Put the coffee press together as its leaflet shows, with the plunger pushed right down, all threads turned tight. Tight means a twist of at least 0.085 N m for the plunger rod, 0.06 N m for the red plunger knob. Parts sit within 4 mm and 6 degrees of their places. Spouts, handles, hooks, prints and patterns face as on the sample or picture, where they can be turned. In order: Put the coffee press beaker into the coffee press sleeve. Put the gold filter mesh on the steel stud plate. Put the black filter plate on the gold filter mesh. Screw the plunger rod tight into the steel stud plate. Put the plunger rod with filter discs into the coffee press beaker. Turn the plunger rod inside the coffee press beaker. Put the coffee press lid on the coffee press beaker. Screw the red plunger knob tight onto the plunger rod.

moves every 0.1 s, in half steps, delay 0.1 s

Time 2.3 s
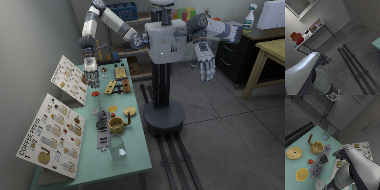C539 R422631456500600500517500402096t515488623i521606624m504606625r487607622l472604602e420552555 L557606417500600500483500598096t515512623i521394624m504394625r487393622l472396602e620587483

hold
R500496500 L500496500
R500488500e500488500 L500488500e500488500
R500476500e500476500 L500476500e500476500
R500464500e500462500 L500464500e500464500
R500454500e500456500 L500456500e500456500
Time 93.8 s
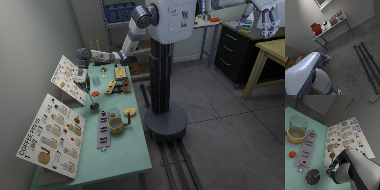C539 R402646454500600500479500402000t519538624i516556626m507545563r490542556l478541551e456634531 L599558409500600500458500591096t515512623i521394624m504394625r487393622l472396602e642539488

R529420478494498501500
R541422467492496502500
R551432459490496501500e489502466
R562442450487494501500
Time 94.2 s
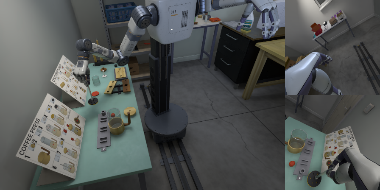C539 R408631449499600495481495402000t518538624i516556626m507545563r490543556l478542551e451632528 L599558409500600500458500591096t515512623i521394624m504394625r487393622l472396602e642539488

R569452442487494501500
R574458439484494502500t498512496
R580466437484494502500
R581472436482494502500
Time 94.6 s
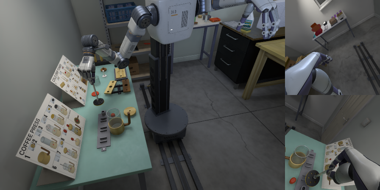C539 R422622438498599486485485402000t517538624i516556626m507545563r490543556l478542551e451634521 L599558409500600500458500591096t515512623i521394624m504394625r487393622l472396602e642539488

R581476436482494502500
R575482441483494501500
R566486447486494500500
R556492455488496500500
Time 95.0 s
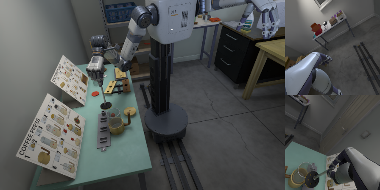C539 R437618425497597475489474404000t516538624i516556626m507545563r490543556l478542551e455637514 L599558409500600500458500591096t515512623i521394624m504394625r487393622l472396602e642539488

R546496463490496501500e523514477
R532500473492498502500
R522502481494498501500
R514502490
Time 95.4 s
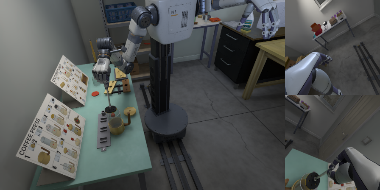C539 R445617418497595469491469405000t516538624i516556626m507545563r490543556l478542551e459639510 L599558409500600500458500591096t515512623i521394624m504394625r487393622l472396602e642539488

R508504496
R503502499498500499500
hold
R500500500
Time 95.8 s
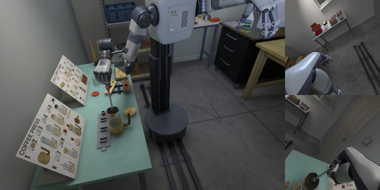C539 R447618417497595468492468406000t516538624i516556626m507545563r490543556l478542551e460640509 L599558409500600500458500591096t515512623i521394624m504394625r487393622l472396602e642539488

hold
hold
hold
hold
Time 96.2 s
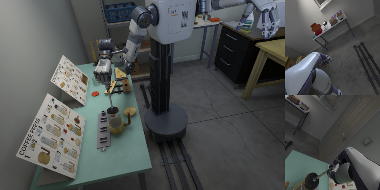C539 R447618417497595468492467406000t516538624i516556626m507545563r490543556l478542551e460640510 L599558409500600500458500591096t515512623i521394624m504394625r487393622l472396602e642539488

hold
Rt500511496i503486494
hold
hold
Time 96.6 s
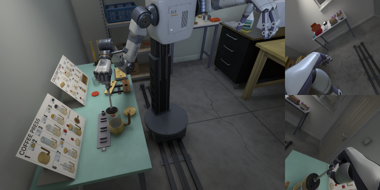C539 R447618417497595468492467406000t516537624i517556626m507545563r490543556l478542551e460640510 L599558409500600500458500591096t515512623i521394624m504394625r487393622l472396602e642539488

hold
hold
hold
hold
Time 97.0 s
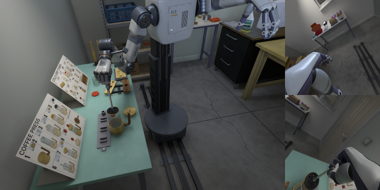C539 R447618417497595468492467406000t515537624i518555625m507545563r490543556l478542551e460640510 L599558409500600500458500591096t515512623i521394624m504394625r487393622l472396602e642539488

hold
hold
R500504500
R499508502t502512496i501487495
